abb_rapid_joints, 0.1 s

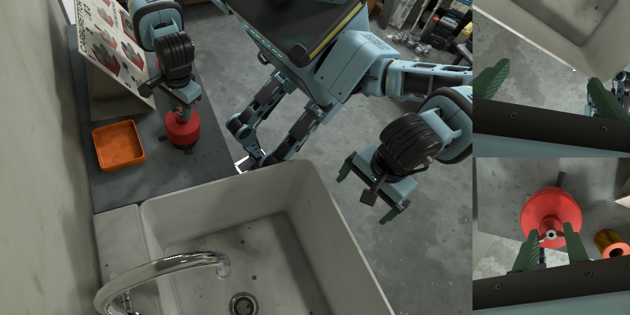R joints 142 7 -92 86 -72 92 -112, 485 31 127, 0 0 -100, 20 -98 0, 33. L joints 61 121 -12 111 122 -95 12, 336 503 211, 0 0 -100, 0 -100 0, 110. Torso joints 299. Base. Camera 782 568 878, -37 -38 -85, -78 62 6
T_ROB_R: MoveAbsJ [142.0,7.3,-91.7,86.3,-72.0,91.8,-112.3], vmax, fine, tool0;
T_ROB_R: g_MoveTo 33.4;
T_ROB_L: MoveAbsJ [60.8,121.0,-12.3,111.0,122.1,-95.3,11.9], vmax, fine, tool0;
T_ROB_L: g_MoveTo 110.0;
Set_torso [298.8];
Set_base [0.0,0.0,0.0];

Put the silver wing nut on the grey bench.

T_ROB_R: MoveAbsJ [141.9,7.3,-91.3,86.2,-72.2,92.3,-112.3], vmax, fine, tool0;
T_ROB_R: g_MoveTo 23.6;
T_ROB_L: MoveAbsJ [60.8,121.1,-12.2,111.0,122.1,-95.4,12.0], vmax, fine, tool0;
